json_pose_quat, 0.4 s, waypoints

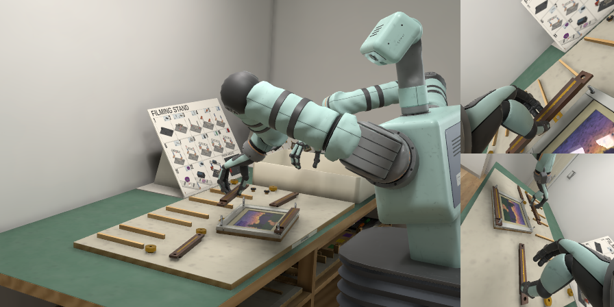R 454 -288 132, 0 0 -100, 64 77 0, 42, tips 13 12 104, 18 66 105, 3 67 105. L 532 14 101, 1 1 -100, -98 -22 -1, 15, tips 13 -25 104, 18 -53 105, 3 -54 105. Base. Camera -305 1499 560, 49 -85 -20, -86 -50 4
{"right": {"position": [0.454, -0.288, 0.132], "rotation": [0.000, -0.342, -0.940, -0.001], "gripper": 0.042, "thumb": [0.013, 0.012, 0.104], "index": [0.018, 0.066, 0.105], "middle": [0.003, 0.067, 0.105]}, "left": {"position": [0.532, 0.014, 0.101], "rotation": [0.007, -0.780, 0.625, 0.002], "gripper": 0.015, "thumb": [0.013, -0.025, 0.104], "index": [0.018, -0.053, 0.105], "middle": [0.003, -0.054, 0.105]}, "base": [0.000, 0.000, 0.000]}

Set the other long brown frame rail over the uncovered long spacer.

{"right": {"position": [0.455, -0.288, 0.131], "rotation": [0.001, -0.342, -0.940, -0.001], "index": [0.017, 0.066, 0.105], "middle": [0.003, 0.066, 0.105]}, "left": {"position": [0.531, 0.015, 0.084], "rotation": [0.011, -0.782, 0.623, 0.005], "gripper": 0.000, "thumb": [0.014, -0.038, 0.100], "index": [0.018, -0.045, 0.102], "middle": [0.003, -0.049, 0.103]}}
